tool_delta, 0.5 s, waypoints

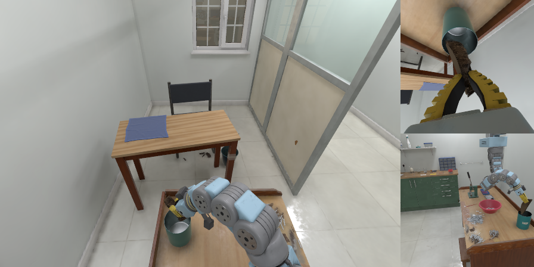R -89 596 330, -53 80 28, -47 0 -88, 3. Base. Camera 1630, 0 62 78, 100 0 0

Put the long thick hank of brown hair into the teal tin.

R519502560501490500501 B500500500
